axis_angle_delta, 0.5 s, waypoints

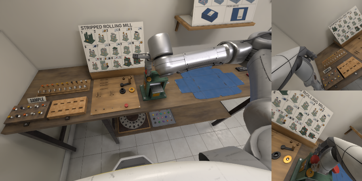R 570 -152 200, 0 1 -100, 98 -19 0, 26, tips 15 29 134, 26 71 136, 7 71 135, -11 47 60. L 435 517 445, 0 0 -100, -100 0 0, 104, tips 9 10 133, 25 -112 135, 6 -113 135, -11 -113 131. Base. Head -9 51. Camera 129 -10 598, 61 -10 -78, -16 -99 0

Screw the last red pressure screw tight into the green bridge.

right position: 0.1 0.1 0.0; rotation: -0.02 0.01 1.00 26.5; gripper: 2.5; thumb: 0.0 0.0 0.0; index: 0.0 0.1 0.0; middle: 0.0 0.1 0.0; ring: 0.0 -0.1 0.0
left position: 0.0 0.0 0.0; rotation: -0.99 0.14 0.02 0.1
base: 0.0 0.0 0.0
